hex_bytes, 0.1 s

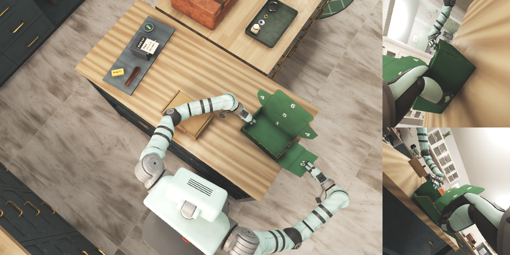R 515 1386 190, -24 77 59, -53 -62 58, 11, tips 13 28 104, 18 51 105, 4 51 105. L 258 1423 443, 39 92 6, -73 26 64, 6, tips 10 -31 103, 17 -49 104, 4 -51 104. Base. Camera 1444, -4 96 28, 100 4 0

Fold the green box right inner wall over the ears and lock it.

800800800800800800ED47FF8118098007EC8008007E2803800800800800800800FFF800800800800800800800800800800800800
